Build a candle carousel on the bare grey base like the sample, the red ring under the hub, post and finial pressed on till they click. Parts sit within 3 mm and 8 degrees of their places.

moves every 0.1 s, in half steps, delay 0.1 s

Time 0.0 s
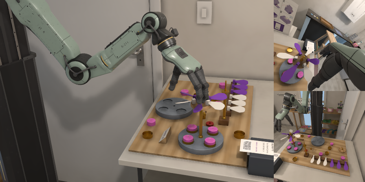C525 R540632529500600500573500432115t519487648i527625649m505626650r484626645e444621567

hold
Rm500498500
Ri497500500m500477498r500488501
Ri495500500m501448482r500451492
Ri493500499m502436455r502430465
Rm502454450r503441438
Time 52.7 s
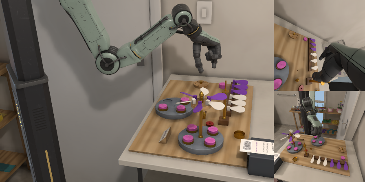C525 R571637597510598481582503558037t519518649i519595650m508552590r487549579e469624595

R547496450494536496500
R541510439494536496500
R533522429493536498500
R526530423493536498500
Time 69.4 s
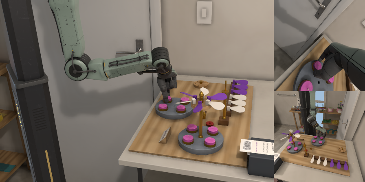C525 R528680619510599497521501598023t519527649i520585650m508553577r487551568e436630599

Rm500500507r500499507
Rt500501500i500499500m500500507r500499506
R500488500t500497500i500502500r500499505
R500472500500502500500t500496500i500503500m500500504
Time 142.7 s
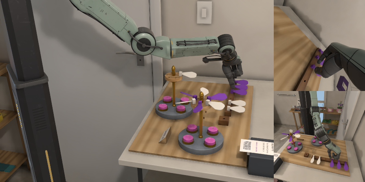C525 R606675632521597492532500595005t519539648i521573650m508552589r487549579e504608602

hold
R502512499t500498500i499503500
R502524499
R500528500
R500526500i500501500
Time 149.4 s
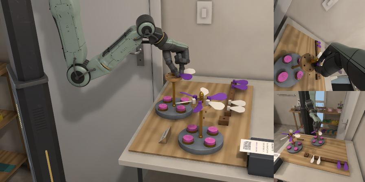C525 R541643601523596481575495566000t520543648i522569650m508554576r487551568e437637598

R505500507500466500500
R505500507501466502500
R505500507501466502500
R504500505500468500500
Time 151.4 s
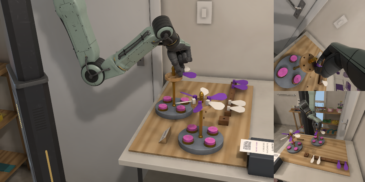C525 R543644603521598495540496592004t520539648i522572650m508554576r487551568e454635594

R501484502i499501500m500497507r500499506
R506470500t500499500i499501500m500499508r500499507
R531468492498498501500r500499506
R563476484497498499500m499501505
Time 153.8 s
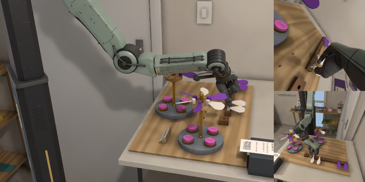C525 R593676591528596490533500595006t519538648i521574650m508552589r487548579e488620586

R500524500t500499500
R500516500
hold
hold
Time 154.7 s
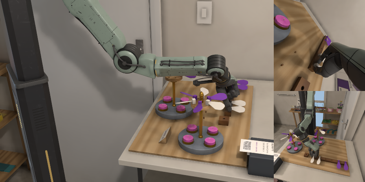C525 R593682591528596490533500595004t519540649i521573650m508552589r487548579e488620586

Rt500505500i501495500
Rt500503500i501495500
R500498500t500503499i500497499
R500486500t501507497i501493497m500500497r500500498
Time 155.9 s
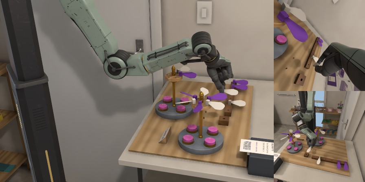C525 R581656585526595485550500587000t519543648i522569650m508553580r487549572e478626587

R433436472498534501500
R433444483498534501500m500501497r500501497
R433452494498536501500
R436464506498536501500
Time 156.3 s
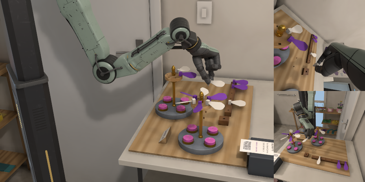C525 R567643580523595478570499571000t519543648i522569650m508553577r487550568e467631588

R438474518498534501500r499501499
R439484530498534501500
R441494540498536501500
R442500550498536501500
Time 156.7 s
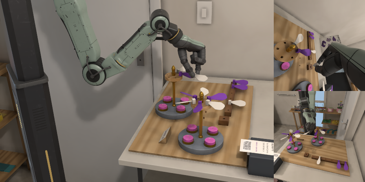C525 R554638583517595473585500553000t519543648i522569650m508554576r486551567e455635594

R444504554498534501500
R449506550498530501500
R456506541498526501500
R469504529498518501500
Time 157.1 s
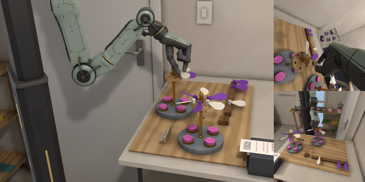C525 R542638594510594468596500529000t519543648i522569650m508554576r486551567e442637599

R483502517500510500500
hold
hold
hold
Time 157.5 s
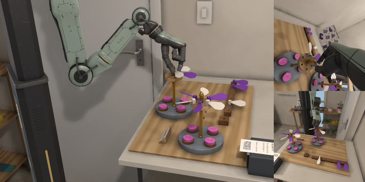C525 R537639599507594467598500520000t519543648i522569650m508554576r486551567e437637599

R500500500
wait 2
R498502501501504497500
R497502499502506493500
R497504499500506489500
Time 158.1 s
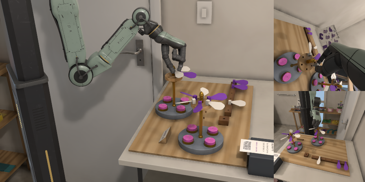C525 R537639599507594467598499519000t519543648i522569650m508554576r486551567e437637599

R496506500500506489500
R496510501502504493500
R498514501500502496500
R500516500
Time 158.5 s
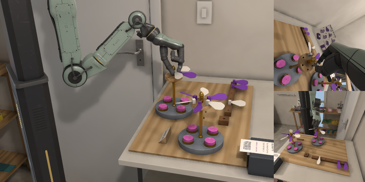C525 R536640599512594468599493515000t519543648i522569650m508554576r486551567e431637599

R500516500
R500510500
hold
Rt502510497m500500499
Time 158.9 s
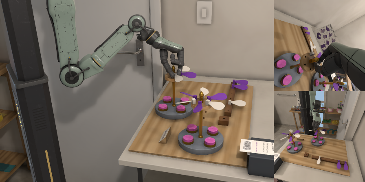C525 R536643599513594467599492515000t519543648i522569650m508554576r486551567e428637598

hold
hold
R502500499500494500500
R504500500500486500500
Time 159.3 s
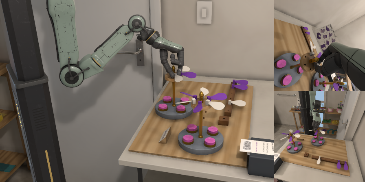C525 R536643599513594467599492515000t520543648i522569650m508554576r486551567e428637598

R504500500500478500500
R507500502500470500500
R507500502500466500500
R507500502500464500500
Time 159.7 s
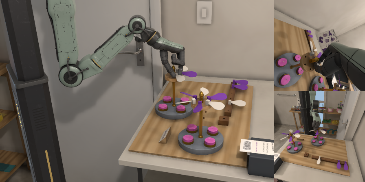C525 R538644599518594470595492530000t520543648i522569650m508554576r486551567e428637599

R508500503500464500500
R508500503501464502500
R506500504502464499500
R506500504502464499500
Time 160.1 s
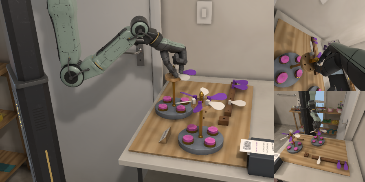C525 R539643600525594475583492555000t520543648i522569650m508554576r486551567e431637599

R506500504500464500500
R506500504500464500500
R507500506501464502500
R505500507501464502500
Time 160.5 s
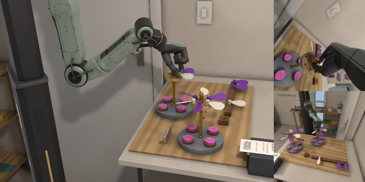C525 R541643601532593484564492576000t520543648i522569650m508554576r486551567e436637598

R505500507500466500500
R504500505500468500500
R504498505501476502500
R501500504501484502500
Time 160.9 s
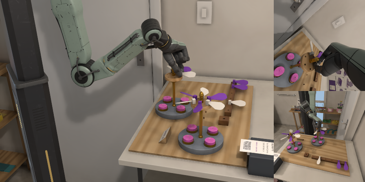C525 R542643603535593492542492590000t520543648i522569650m508554576r486551567e443636596

R501500502500492500500
R500500500
hold
hold
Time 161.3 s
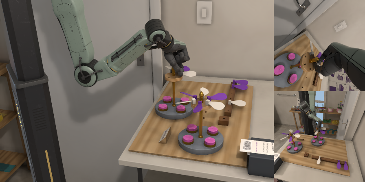C525 R543643604535594495535492593000t520543648i522569650m508554576r486551567e446636595

hold
R504500499504500509500t502507498i501493498
R506500498506500515500t500502499i500498499
R506500498502500512500t500499500i500501500
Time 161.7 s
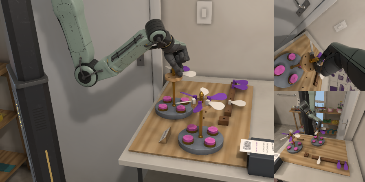C525 R542644604532595496535492593000t520543648i521569650m508554576r486551567e448636595

hold
Ri500501500
Rt500499500i500501500
Rt500498500i500502500
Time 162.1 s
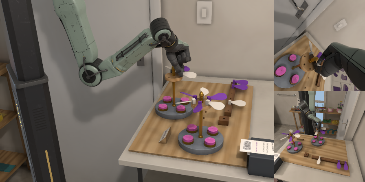C525 R543644603527596497535493593002t520542649i521571650m508554575r486551567e451635594

Rt500497500
Rt500498500m500500501r500499501
Rm500499506r500498506
R500490500m500499505r500499507
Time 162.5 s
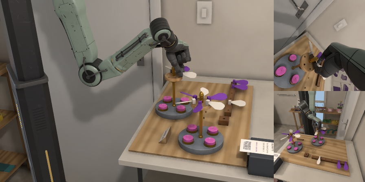C525 R543644603527596497535493593005t519539649i521573650m508554576r486551567e451635594

R501474502i499501500m500499509r501500508
R516468513m500500505r501499506
R540472532499500498500m500501505r501499505
R562484549497500497500m500500503r500499503
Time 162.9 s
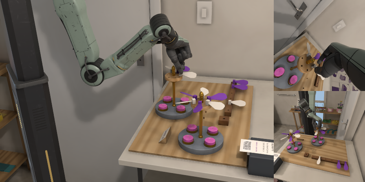C525 R544639605528596497536493593005t519539649i521574650m508552585r487550577e454635593

R577496560496498495500m500500503
R584504566495498493500m500500502
R584506568495500493500m500500502
R584512566497500493500
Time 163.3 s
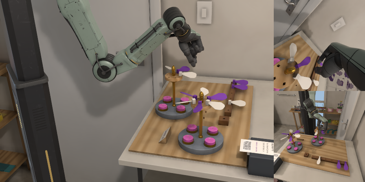C525 R560638617530595494534495594005t519539649i521574650m508553588r487549579e466631596

R581520565497498493500
R579530564497498493500
R578540562497500493500
R574550559497500493500
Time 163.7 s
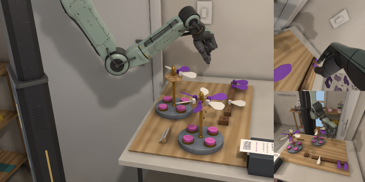C525 R578642631533594491534497594005t519539649i521574650m508552589r487549579e477627601

R571556556497498493500
R569562555497498493500
R566566554498500494500
R562566549498500494500
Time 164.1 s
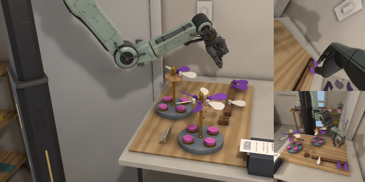C525 R595654644537592489533498594005t519539649i521574650m508552589r487549579e486622607

R559560546497498493500
R553556542
R546548536498500494500
R540542532
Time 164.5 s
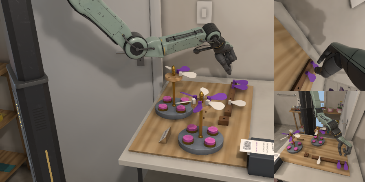C525 R606666653539591487532500595005t519539649i521574650m508552589r487549579e496614613

R532534526499500496500
R521522515
R510512505
hold
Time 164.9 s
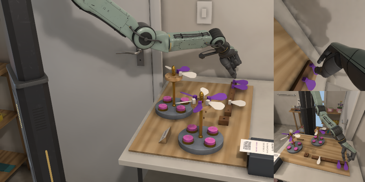C525 R615674660541590485533501595005t519539649i521574650m508552589r487549579e504606617

hold
hold
hold
R501502502
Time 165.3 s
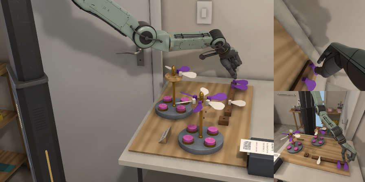C525 R615675660541590486533500595005t519539649i521574650m508552589r487549579e504605617

R501512502t500497500i500502500
R500522500
R500528500
R500528500
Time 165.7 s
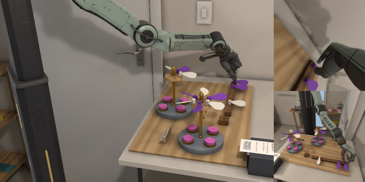C525 R615678660541590486533500595008t519537649i521575650m508552589r487549579e505604617

R500516500
hold
hold
Rt500502500i500498500
R500502500t500505500i500495500
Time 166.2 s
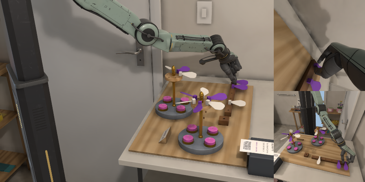C525 R615681660541590486533500595009t519536649i521576650m508552589r487549579e507603618

Rt500505500i500495500
Rt500505500i501494500
R500500500t500504500i501494500
Rt500502500i501496500
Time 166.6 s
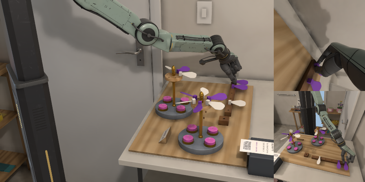C525 R616682660541590486533500595001t519541649i521571651m508552589r487549579e507603618

R500498500t500503499i500496498
R499484498t501507498i501493497m500500497r500500497
R497468497t501510496i501490496m500499496r500500496
R489462487499504498500t501510497
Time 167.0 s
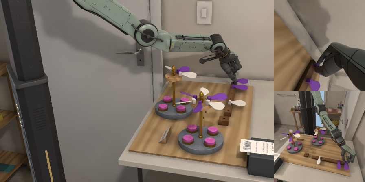C525 R615679660541590486533500595000t520542649i522569650m508553588r487549578e506604617

R480464476499510498500t501510497i502490497m500500496r500500497
R474464472500512500500m500500496r500500497
R470462467500514500500m500500496r500500497
R464462456500516500500m500500496r500501497
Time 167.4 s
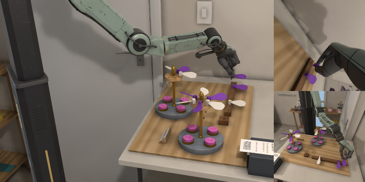C525 R611671655541590483539500592000t519542648i522568650m508552583r487549573e498612615

R458462452500520500500m500500496r500501497
R453456445498522501500
R446450439498524501500m500501497r500501497
R442446434497528499500
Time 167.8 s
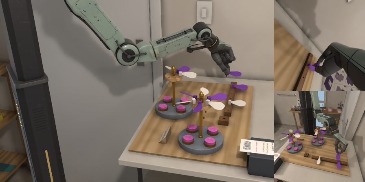C525 R601661643538589477552500585000t519542648i522568650m508552578r487550570e486622611

R440446433497528499500
R438448434498528501500m500501499r500501499
R432450436498530501500
R427452440498530501500
